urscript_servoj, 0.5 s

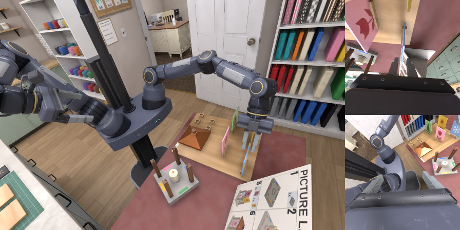R joints -9 -15 -25 103 20 104 96, 255 -239 402, -10 74 -66, 94 -15 -31, 110. L joints 17 70 55 43 -44 73 -61, 689 123 148, 13 -48 -87, 97 25 0, 21. Torso joints 580. Base. Camera 815 -277 663, -63 45 -63, 69 70 -18
servoj([-0.1540, -0.2601, -0.4289, 1.7893, 0.3486, 1.8075, 1.6835]) # right
rq_move(0) # right
servoj([0.3029, 1.2206, 0.9569, 0.7577, -0.7653, 1.2795, -1.0711]) # left
rq_move(205) # left
set_torso([0.580])
set_base([0.000, 0.000, 0.0000])

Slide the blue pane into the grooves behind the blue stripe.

servoj([0.3070, 1.2751, 0.9316, 0.7677, -0.7746, 1.2156, -1.0821]) # left
set_base([0.000, 0.000, 0.0002])
